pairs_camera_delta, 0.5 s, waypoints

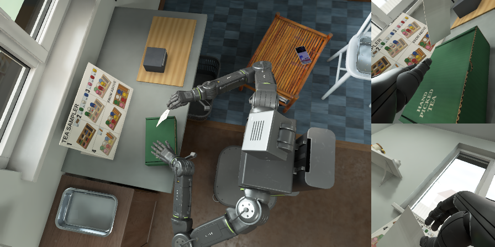R -68 -77 1169, -78 46 42, -51 -9 -86, 16, tips 13 25 104, 20 53 105, 5 53 105, -9 34 55, -18 33 49. L -82 153 1211, -7 21 97, 75 66 -9, 25, tips 47 -87 62, 23 -120 82, 4 -129 86, -15 -122 82, -34 -103 71. Base. Camera 2095, -10 -29 -95

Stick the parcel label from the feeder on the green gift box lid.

R: position x=+0 y=+1 z=-4 rotation rx=+13.1 ry=-5.5 rz=-2.2 thumb thumb_x=-1 thumb_y=+0 thumb_z=+0 middle middle_x=+0 middle_y=+0 middle_z=+0 ring ring_x=+0 ring_y=+0 ring_z=+0 little little_x=+0 little_y=+0 little_z=+0 | L: position x=-16 y=-8 z=+57 rotation rx=+0.1 ry=-0.7 rz=-0.8 grip=-1 thumb thumb_x=+0 thumb_y=+0 thumb_z=+0 index index_x=+0 index_y=+0 index_z=+0 middle middle_x=+0 middle_y=+0 middle_z=+0 ring ring_x=+0 ring_y=+0 ring_z=+0 little little_x=+0 little_y=+1 little_z=+1 | base forward=+0 left=+0 turn_left=+0.0
